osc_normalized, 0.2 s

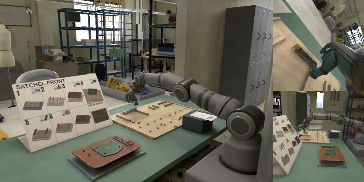R 737 -83 61, 4 -17 -98, 99 -9 6, 31, tips 13 10 91, 13 70 92, 5 37 63. Base. Camera -171 746 450, 70 -67 -24, -69 -72 -1

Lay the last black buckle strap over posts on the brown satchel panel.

[0.000, 0.026, -0.021, 0.001, 0.020, 0.000, 0.24, 0.000, 0.000, 0.000, 0.000, 0.000, 0.000, 0.000, 0.000, 0.000, 0.000, 0.000, 0.000]
